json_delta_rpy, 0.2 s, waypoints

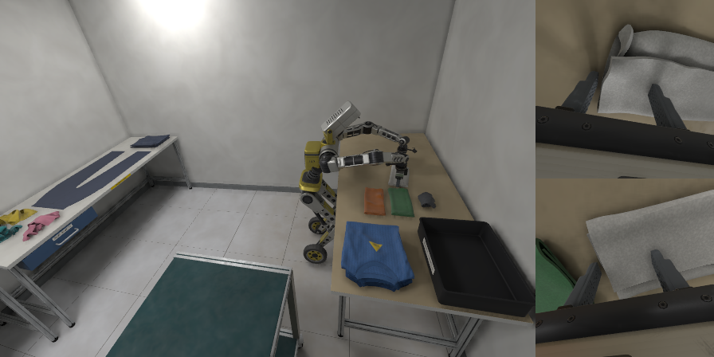R 528 -51 823, 3 12 -99, 21 97 13, 70. L 566 154 824, -2 -13 -99, -21 -97 13, 70. Base. Camera 148 -1687 1913, -29 79 -54, 96 26 -13

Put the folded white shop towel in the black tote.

{"right": {"position": {"x": -0.1, "y": 0.3, "z": -4.3}}, "left": {"position": {"x": -0.1, "y": -0.6, "z": -4.0}}, "base": {"forward": -0.1, "left": -0.1, "turn_left": 0.0}}
